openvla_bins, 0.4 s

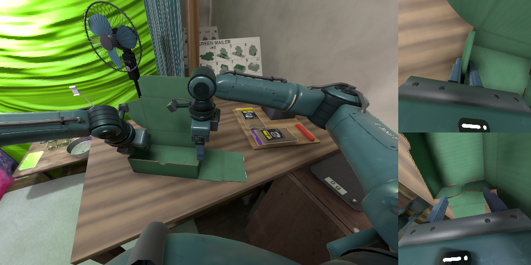R 7 42 487, 0 74 67, 8 -67 74, 80. L -202 53 534, 4 36 93, 100 6 -7, 15. Base. Head -14 41. Camera 436, 0 -75 -66

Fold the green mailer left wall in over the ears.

128 128 128 128 128 128 187 126 132 136 151 123 136 1 128 128 128 128 128
